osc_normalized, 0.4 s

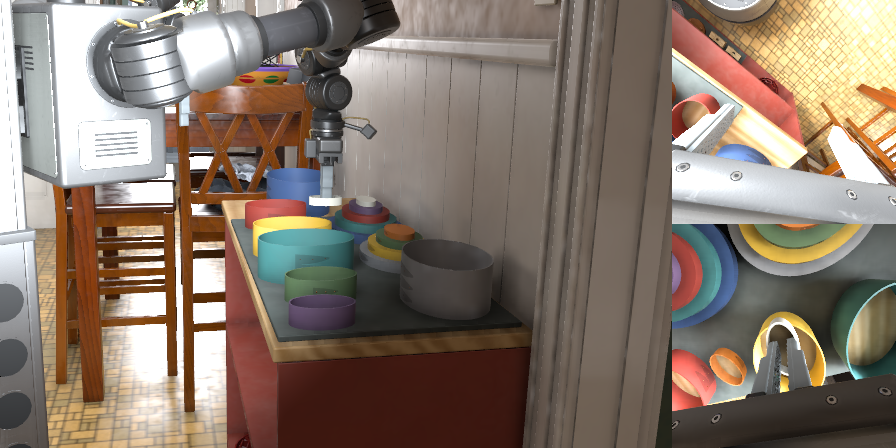R 533 -95 133, 0 0 -100, -53 -85 0, 9. L 438 371 249, 0 0 -100, 0 100 0, 110. Base. Camera -474 -1309 451, 63 74 -23, 76 -64 2

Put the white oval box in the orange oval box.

[0.000, 0.003, 0.001, 0.000, 0.000, 0.000, 0.76, -0.002, 0.007, -0.004, 0.000, 0.000, 0.000, -1.00, 0.002, 0.000, 0.324]
